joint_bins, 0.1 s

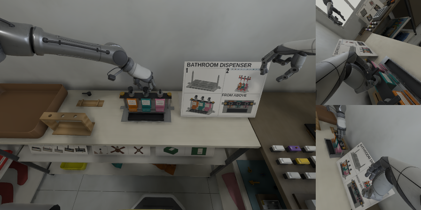R joints 100 104 -100 123 105 -42 0, 548 -415 327, 0 0 -100, 82 57 0, 36, tips 14 24 134, 26 77 136, 7 77 135, -11 43 71. L joints 89 52 -98 103 114 -29 -49, 637 73 158, 20 -4 -98, 13 99 -1, 15, tips 16 -33 134, 25 -64 135, 7 -64 134, -11 -47 60. Torso joints 783. Base. Head 1 51. Camera 129 0 652, 63 1 -78, 2 -100 0

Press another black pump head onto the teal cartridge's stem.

128 128 128 128 128 128 128 90 128 128 128 128 128 128 128 128 128 128 128 128 128 128 128 128 128 128 128 1 130 127 128 128 128 128 128 128 128 128 128 128 128 128 128 128 128 128
